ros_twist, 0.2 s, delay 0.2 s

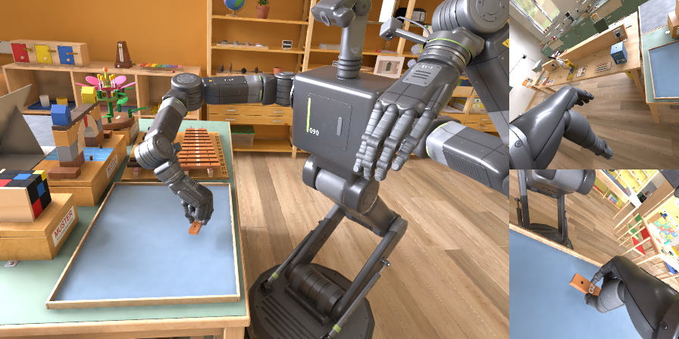R 471 -95 59, 0 0 -100, -66 76 0, 10, tips 15 29 125, 15 64 126, 6 44 68, -9 40 61, -21 40 55. L 416 343 402, 0 0 -100, -100 0 0, 96, tips 15 12 123, 21 -106 124, 4 -106 125, -13 -107 122, -28 -104 102. Base. Camera 862 548 586, -60 -67 -44, -76 65 7

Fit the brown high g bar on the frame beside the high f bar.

right_twist: {linear: {x: -0.025, y: -0.143, z: 0.066}, angular: {x: 0.00, y: 0.00, z: -0.72}}
right_gripper: {position: 0.000}
right_thumb: {thumb_x: 0.000, thumb_y: 0.000, thumb_z: 0.000}
right_index: {index_x: 0.000, index_y: 0.000, index_z: 0.000}
right_middle: {middle_x: 0.000, middle_y: 0.000, middle_z: 0.000}
right_ring: {ring_x: 0.000, ring_y: 0.000, ring_z: 0.000}
right_little: {little_x: 0.000, little_y: 0.000, little_z: 0.000}
left_twist: {linear: {x: 0.000, y: 0.000, z: 0.000}, angular: {x: 0.00, y: 0.00, z: 0.00}}
left_gripper: {position: 0.096}
left_thumb: {thumb_x: 0.000, thumb_y: 0.000, thumb_z: 0.000}
left_index: {index_x: 0.000, index_y: 0.000, index_z: 0.000}
left_middle: {middle_x: 0.000, middle_y: 0.000, middle_z: 0.000}
left_ring: {ring_x: 0.000, ring_y: 0.000, ring_z: 0.000}
left_little: {little_x: 0.000, little_y: 0.000, little_z: 0.000}
cmd_vel: {linear: {x: 0.000, y: 0.000}, angular: {z: 0.00}}
